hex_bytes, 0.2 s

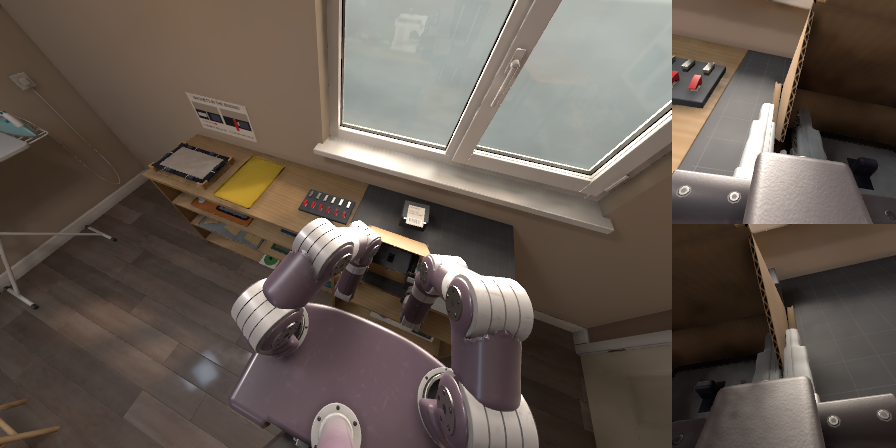R 331 790 375, 40 14 91, 91 2 -40, 6. L 116 789 468, 38 14 91, 92 -1 -39, 20. Base. Head 23 54. Camera 897, 0 81 58, 100 0 0

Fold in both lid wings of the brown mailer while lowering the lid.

800800800800800800FFE7F38037A6800800800CA2800800800800800
